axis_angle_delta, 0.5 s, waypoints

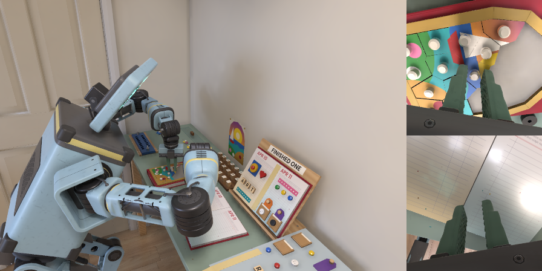R 438 -236 82, 0 0 -100, 51 -86 0, 21. L 440 82 46, 0 0 -100, 92 -40 0, 18. Base. Camera 63 -1037 769, 39 82 -42, 90 -43 1

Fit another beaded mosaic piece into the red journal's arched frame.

right position: 0.0 0.0 0.0
left position: 0.7 3.5 2.5; rotation: 0.13 -0.23 -0.96 1.3; gripper: 2.1
